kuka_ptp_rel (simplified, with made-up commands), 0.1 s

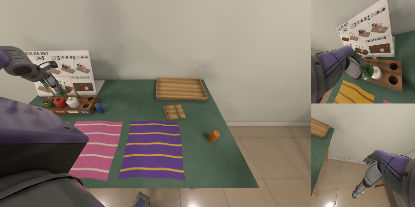R joints 79 90 -41 106 -96 71 -163, 458 -440 313, 0 0 -100, 100 0 0, 96, tips 15 -12 123, 21 106 124, 4 106 125, -13 107 122. L joints 44 122 -66 102 67 -33 84, 263 674 182, -1 0 -100, -38 -92 1, 8, tips 15 -36 124, 23 -59 125, 7 -58 126, -10 -43 56. Torso joints 469. Base. Head 28 48. Camera 138 37 535, 59 31 -74, 47 -88 0

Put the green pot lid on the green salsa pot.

L: PTP_REL {A1 -0.34, A2 -1.10, A3 -1.08, A4 -4.45, A5 4.03, A6 1.45, A7 -3.73}
L: GRIP(0.0)
